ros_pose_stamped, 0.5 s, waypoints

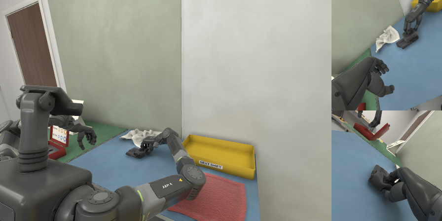R 621 -34 21, 6 37 -93, 14 92 38, 13, tips 14 37 124, 21 65 126, 4 65 125, -12 57 122, -27 59 109. L 420 202 131, 0 0 -100, -100 9 0, 44, tips 15 -17 124, 21 -76 125, 4 -77 125, -13 -77 122, -27 -79 110. Base. Camera -108 -483 523, 89 37 -27, 38 -93 -3
right_pose: {position: {x: 0.6210, y: -0.0336, z: 0.0215}, orientation: {x: 0.073, y: 0.979, z: 0.192, w: 0.014}}
right_gripper: {position: 0.0129}
right_thumb: {thumb_x: 0.0144, thumb_y: 0.0369, thumb_z: 0.1236}
right_index: {index_x: 0.0211, index_y: 0.0650, index_z: 0.1258}
right_middle: {middle_x: 0.0039, middle_y: 0.0647, middle_z: 0.1249}
right_ring: {ring_x: -0.0122, ring_y: 0.0572, ring_z: 0.1219}
right_little: {little_x: -0.0271, little_y: 0.0589, little_z: 0.1093}
left_pose: {position: {x: 0.4197, y: 0.2023, z: 0.1305}, orientation: {x: -0.675, y: 0.738, z: 0.002, w: 0.001}}
left_gripper: {position: 0.0443}
left_thumb: {thumb_x: 0.0149, thumb_y: -0.0170, thumb_z: 0.1245}
left_index: {index_x: 0.0205, index_y: -0.0760, index_z: 0.1251}
left_middle: {middle_x: 0.0039, middle_y: -0.0767, middle_z: 0.1252}
left_ring: {ring_x: -0.0126, ring_y: -0.0767, ring_z: 0.1218}
left_little: {little_x: -0.0274, little_y: -0.0790, little_z: 0.1096}
base: {forward: 0.0000, left: 0.0000, turn_left: 0.000}

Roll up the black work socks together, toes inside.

right_pose: {position: {x: 0.6204, y: -0.0367, z: 0.0223}, orientation: {x: 0.073, y: 0.981, z: 0.177, w: 0.010}}
right_gripper: {position: 0.0000}
right_thumb: {thumb_x: 0.0158, thumb_y: 0.0474, thumb_z: 0.1198}
right_index: {index_x: 0.0204, index_y: 0.0542, index_z: 0.1233}
right_middle: {middle_x: 0.0039, middle_y: 0.0600, middle_z: 0.1239}
right_ring: {ring_x: -0.0121, ring_y: 0.0571, ring_z: 0.1220}
right_little: {little_x: -0.0271, little_y: 0.0598, little_z: 0.1093}
left_pose: {position: {x: 0.4198, y: 0.2023, z: 0.1306}, orientation: {x: -0.675, y: 0.738, z: 0.003, w: 0.001}}
left_gripper: {position: 0.0437}
left_thumb: {thumb_x: 0.0152, thumb_y: -0.0172, thumb_z: 0.1238}
left_middle: {middle_x: 0.0039, middle_y: -0.0763, middle_z: 0.1252}
left_ring: {ring_x: -0.0126, ring_y: -0.0769, ring_z: 0.1218}
left_little: {little_x: -0.0274, little_y: -0.0792, little_z: 0.1096}
base: {forward: 0.0000, left: 0.0001, turn_left: 0.000}
